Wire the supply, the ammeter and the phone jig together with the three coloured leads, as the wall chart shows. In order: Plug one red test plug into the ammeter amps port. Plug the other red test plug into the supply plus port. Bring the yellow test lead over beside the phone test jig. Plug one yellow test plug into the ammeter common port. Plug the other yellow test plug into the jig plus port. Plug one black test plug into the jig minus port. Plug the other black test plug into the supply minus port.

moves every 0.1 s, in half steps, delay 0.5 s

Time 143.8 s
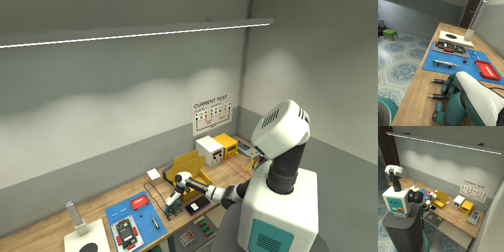C530 R467749427513592464406500467012t518527606i518566608m506543574r490540566l478539559e545693407

Ri501495500
Rt500502500i501495500
Rt500498500i500495500
Rt500497500i500495500
Rt500503499i500497498r500500499
Rt501512495i502492494m500500497r500500497l501500498
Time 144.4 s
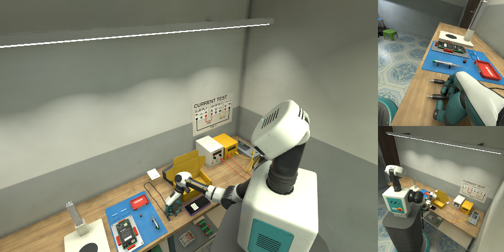C530 R467749428513592464406500467005t518532606i518561608m506543574r490540566l478539559e545693407

Rt502519491i503487491
Rm500500497r500500497l501500497
Rt501512494i502490495m500500497r500500497
Rt500507497i501493498m500500497r500500497l501500498
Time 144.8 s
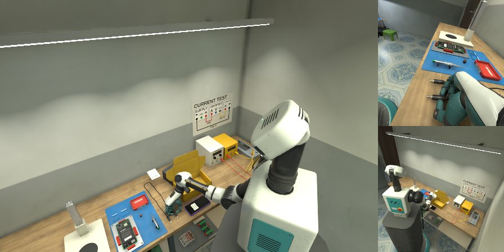C530 R467749427513592464406500467004t518530606i519556608m506543574r490540566l478539559e544693407

Rm500500497r500500497l500500498
Rt501509495i502491496m500500497r500500497l500500498
Rt501513493i503489493m500500497l500500498
R501492498t501515492i502487492m500500497r500501497l500501498
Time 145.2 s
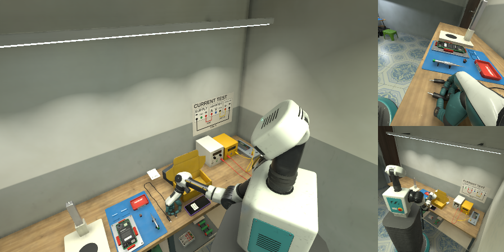C530 R467749428513592464406500467000t518535605i519555606m506543571r490540563l479540557e545693407

R501484498t501516491i503486491m500500497l500501498
R499472497497506501500t501515491m500501498l500501498
R499462497493510503500t500510494i501490494m500501498r500501499
R501456498491514504500t500507496i501493496r500501499l500501499
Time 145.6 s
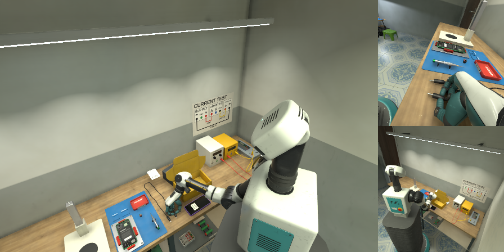C530 R467749428513592464406500467000t518534606i519555607m506543567r490540559l479540554e545693407

R501454498488516504500m500501499r500501499
R501456498488516504500r499502499
R498452499488516504500
R498446499486516503500
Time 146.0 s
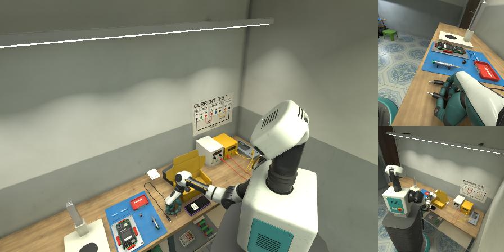C530 R467747427513592463405500468000t518535606i519555607m506544564r490541557l478541552e545693407

R498438499485518502500
R498430499484522504500
R499422497478526505500
R499418497474528508500
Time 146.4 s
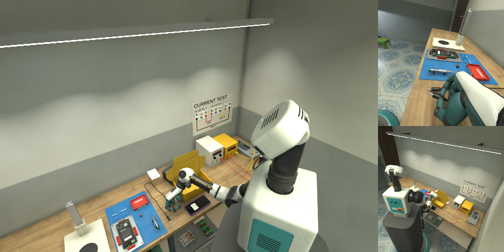C530 R467739427506589456403495478000t518535606i519555607m506545562r490542556l478542551e550694408

R497416498471528508500t500509495i501492495
R494414499471528508500t500510494i502490494
R494416499471528508500t500507496i502493496
R493416496471526508500
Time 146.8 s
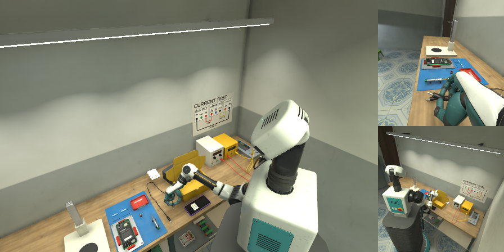C530 R466727427497585447401492491001t518535606i519555607m506545562r490543556l478542551e556695410

R491416495469524509500t500508495i501492495
R490416497467524508500t500508496i500493496
R490418497466522510500
R490418497468520511500
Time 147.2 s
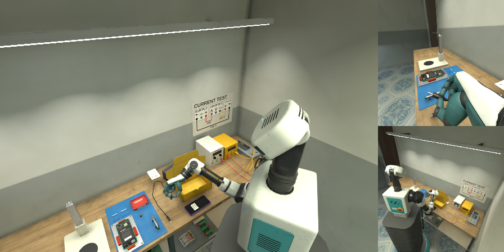C530 R465708427480572433402487515000t518535606i519555607m506545562r490543556l478542551e565695415

R490418497467518512500
R489416495465518511500
R489416495464516513500
R488414497465514516500
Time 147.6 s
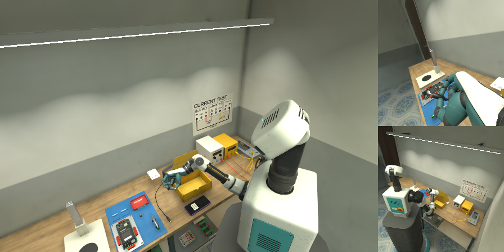C530 R463692426464555424407487535000t518535606i519555608m506545562r490543556l478542551e570694417

R489414498465512516500
R489408498465510516500
R489406495465510516500
R490404494465508516500
